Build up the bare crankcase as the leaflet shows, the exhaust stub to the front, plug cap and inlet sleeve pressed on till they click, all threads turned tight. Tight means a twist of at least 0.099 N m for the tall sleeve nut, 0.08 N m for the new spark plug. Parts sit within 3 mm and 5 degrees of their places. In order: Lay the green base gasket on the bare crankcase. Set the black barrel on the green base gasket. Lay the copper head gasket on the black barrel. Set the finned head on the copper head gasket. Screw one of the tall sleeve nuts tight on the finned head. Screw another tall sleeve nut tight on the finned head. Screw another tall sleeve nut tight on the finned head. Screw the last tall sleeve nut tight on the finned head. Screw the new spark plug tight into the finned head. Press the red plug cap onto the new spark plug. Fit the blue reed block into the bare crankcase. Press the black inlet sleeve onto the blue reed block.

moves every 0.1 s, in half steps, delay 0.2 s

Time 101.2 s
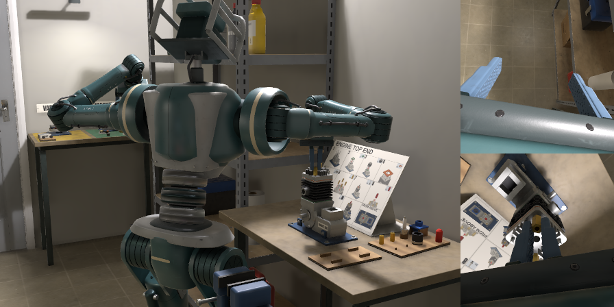C510 R573593690500600500400500507012e602546621 L407545763484574565597500523095e362545694

hold
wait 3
R500500500499508498500
R500500500499546498500
R500500500500588500500
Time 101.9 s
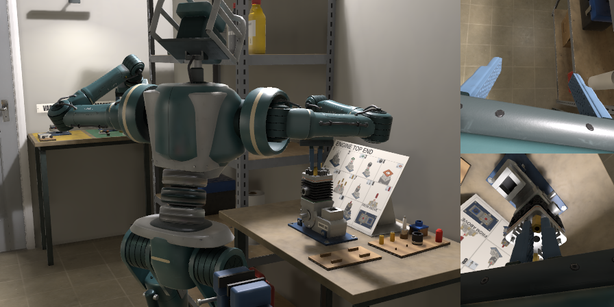C510 R573593690500600500400500507012e602546621 L408545763484574565597500523095e363545694

R500500500502608499500
R500500500502612499500
R500500500503612501500
R500500500501612502500
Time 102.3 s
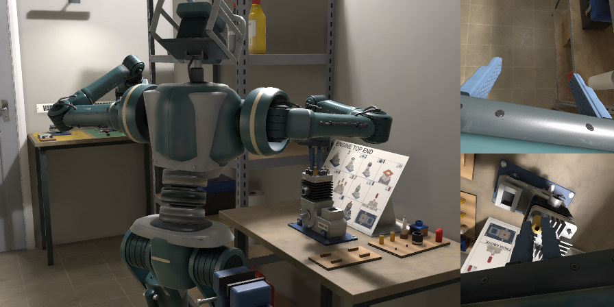C510 R573593690500600500418501557012e602547621 L408545763484574565597500523095e363545694

R500500500501614502500
R498500501502614499500
R498500501502612499500
R499500503503612501500e500498500
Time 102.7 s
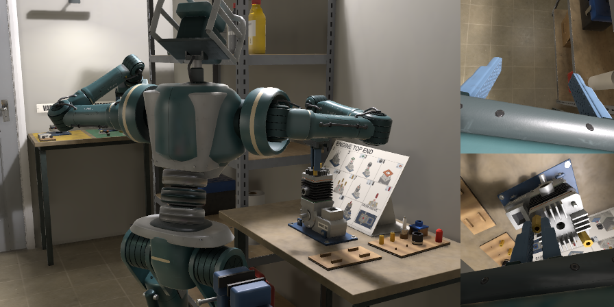C510 R573593690500600500487500599012e602548621 L408545763484574565597500523095e363545694

R499500503503612501500
R499500503503612501500
R499500503503612501500
R499500503503614501500
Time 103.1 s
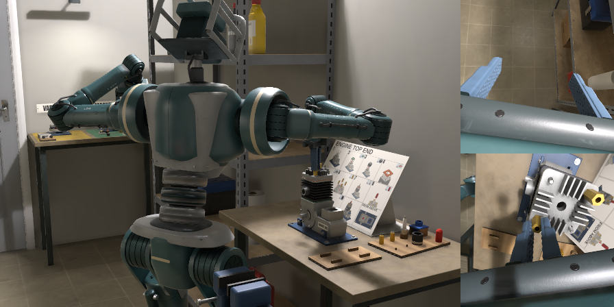C510 R573593690500600499572500570012e602548621 L408545763484574566597500523095e363545694

R499500503503614501500
R501500502502612499500
R501500502502612499500
R502500504502614499500
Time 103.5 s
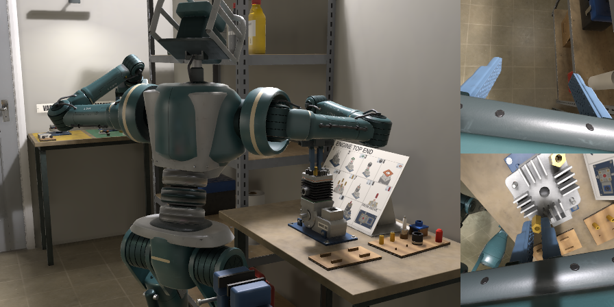C510 R573593690500600500600500504012e602549621 L408545763484574565597500523095e362545694

R502500504502612499500
R502500504502612499500
R502500504502614499500e500502500
R501500502502614499500
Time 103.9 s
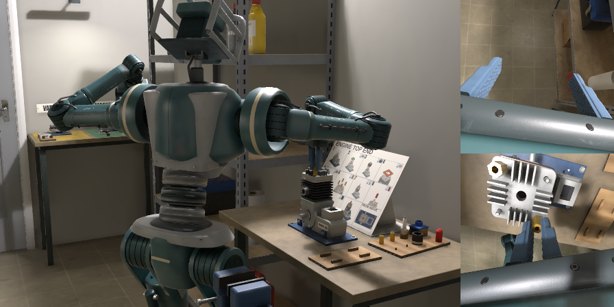C510 R573593690500600499563499422012e601551622 L408545763484574565597500523095e362545694

R501500502502614499500
R501500502502612499500
R503500501502612499500
R503500501502604499510
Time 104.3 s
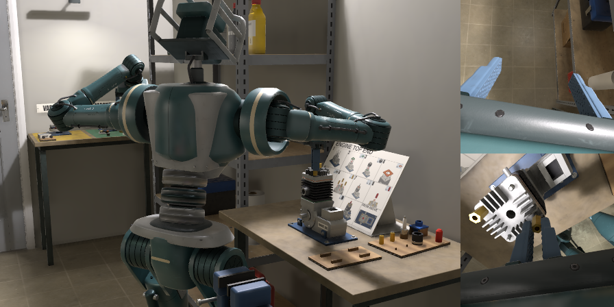C510 R573593690500600499495499400012e601552622 L408545763484574565597500523095e363545694

R503500501502566499509
R501500502502514499500
R500502500500452500500
R500502500498406501500
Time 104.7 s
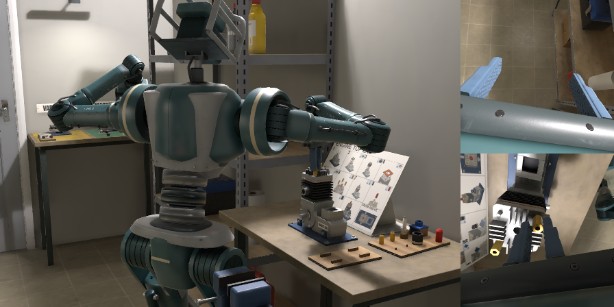C510 R573593690500600500433500426022e601553622 L408545763484574565597500523095e363545694

R500500500498386501500e504484498
R500500500499382498500
R500498500500382500500
R500500500500382500500
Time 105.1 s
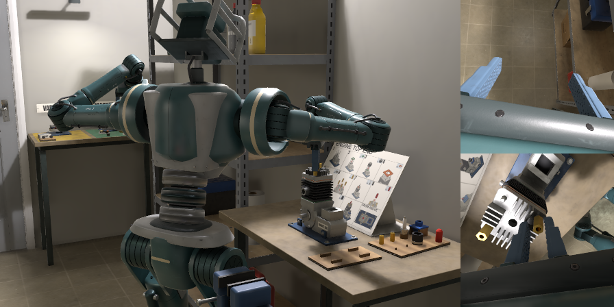C510 R573593690500600499482499402021e601552622 L408545763484574565597500523095e363545694

R502500499500382500500
R500500500499382498500
R500500500500382500500
R500500500500382500500
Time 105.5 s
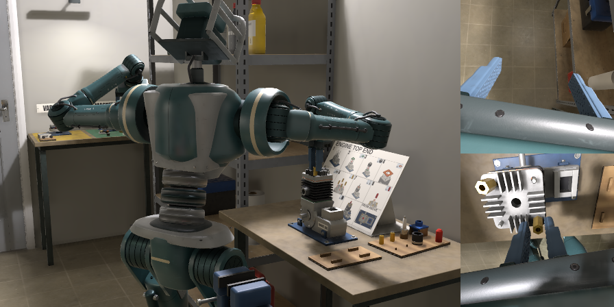C510 R573593690500600500563500423021e602550622 L408545763484574565597500523095e363545694

R500500500500382500500
R500500500499384498500
R500500500499382498500
R500500500498382501500
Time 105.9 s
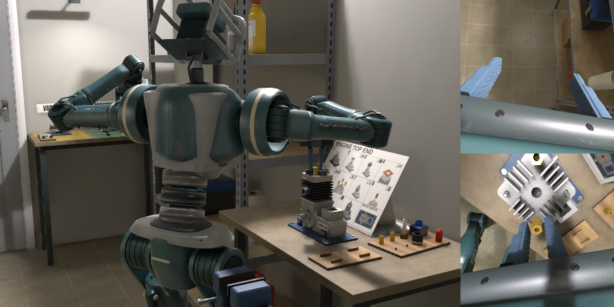C510 R573593690500600500600500499021e602549621 L408545763484574565597500523095e363545694

R500500500498382501500
R500500500500382500500
R500500500500382500500
R500500500499382498500
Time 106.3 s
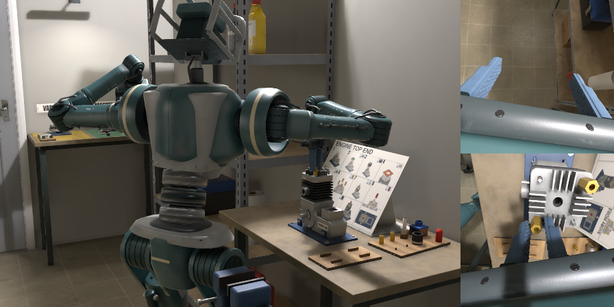C510 R573593690500600500557500582021e602549621 L408545763484574565597500523095e363545694

R500500500499382498500e502486499
R498500501498384501500
R500500500498382501500
R500500500499382498500
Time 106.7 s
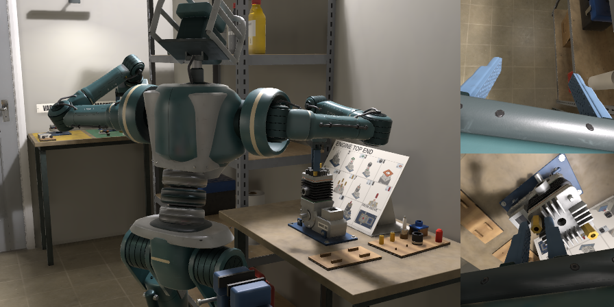C510 R573593690500600500474500597021e602547621 L408545763484574565597500523095e363545694

R500500500499382498500
R500500500498390501487
R500500500498430501500
hold
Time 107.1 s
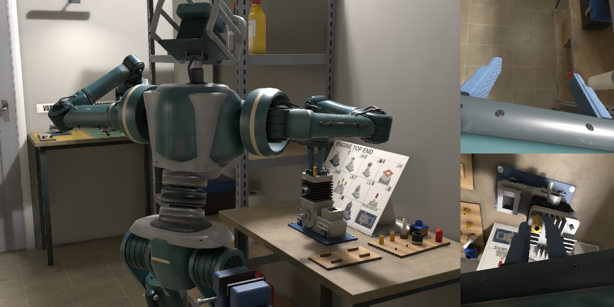C510 R573593690500600500410500543021e602546621 L408545763484574565597500523095e363545694

hold
R499500498500508500500
R500500500500548500500
R500500500502592499500
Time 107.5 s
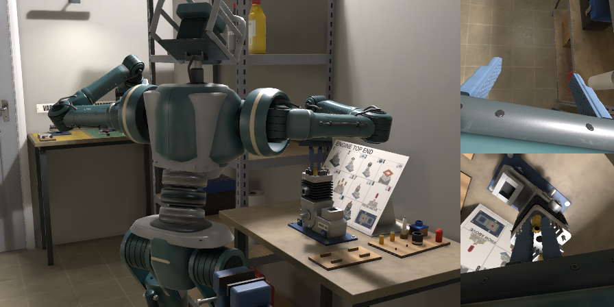C510 R573593690500600500403500524013e602546621 L408545763484574565597500523095e363545694

R500500500502614499500
R500500500500618500500
R500500500501618502500
R498500501503620501500
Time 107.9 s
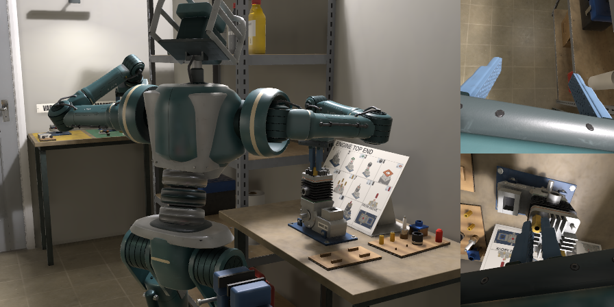C510 R573593690500600500430500572013e602547621 L408545763484574565597500523095e363545694

R498500501502618499500
R498500501500618500500
R498500501503618501500e501498497
R499500503503618501500
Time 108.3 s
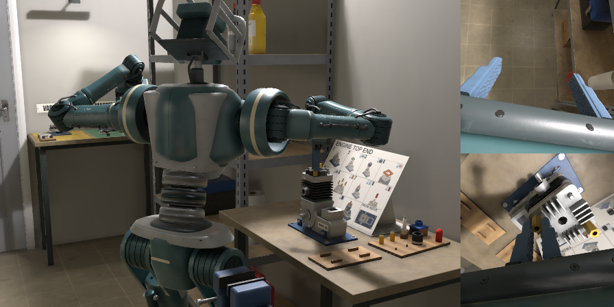C510 R573593690501600499521500598012e602548621 L408545763484574565597500523095e363545694

R499500503503618501500
R499500503503620501500
R499500503502618499500
R500500504502618499500
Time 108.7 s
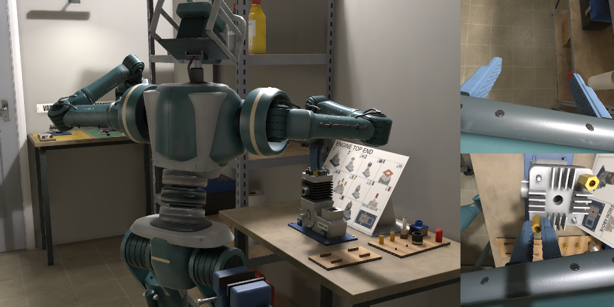C510 R573593689500600499583500556012e602548621 L408545763484574566597500523095e363545694

R500500504503618501500
R500500504503620501500
R502500504502618499500
R502500504502618499500
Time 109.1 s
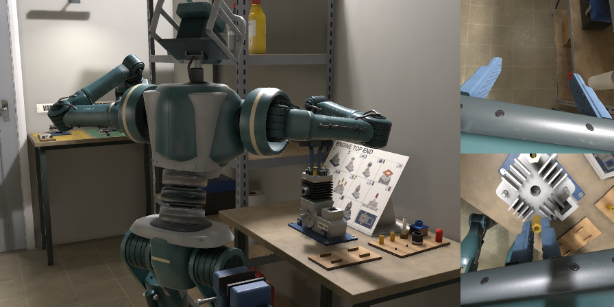C510 R573593689500600499596500473012e602550622 L408545763484574565597500523095e363545694

R502500504502620499500
R502500504502620499500e500500500
R504500503502620499500
R504500503502618499500
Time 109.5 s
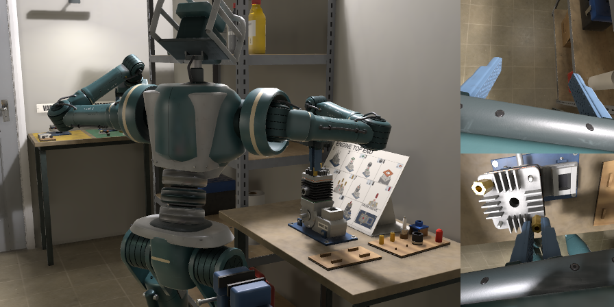C510 R573593690500600499531499405012e601551622 L408545763484574565597500523095e363545694

R504500503502618499500
R503500501502610499500
R503500501502572499500
hold
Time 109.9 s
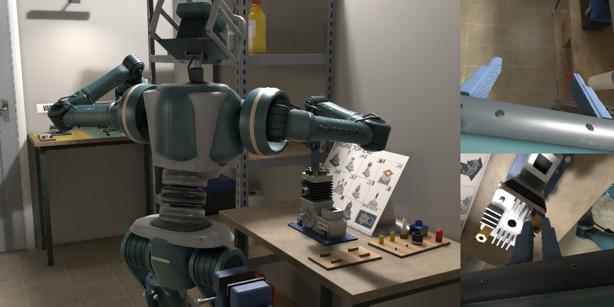C510 R573593690500600500448500415012e601552622 L408545763484574565597500523095e363545694

hold
hold
R503500501500498500510
R503500501500488500509
